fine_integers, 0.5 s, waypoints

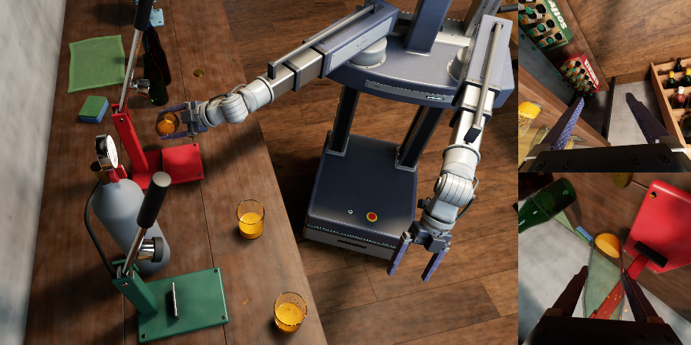R 526 -670 136, 6 -88 -46, 74 35 -58, 60. L 730 49 40, 49 -9 -87, -20 96 -21, 80. Camera 1151 -199 932, -55 -17 -82, -28 96 -1
52553,-67031,13585,9172,21644,-12739,6016,72985,4927,4024,-3418,26130,-2180,8000

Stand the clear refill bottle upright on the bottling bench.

46295,-78499,9935,14099,19446,-8691,4900,72996,4929,4026,-3421,26132,-2170,8000
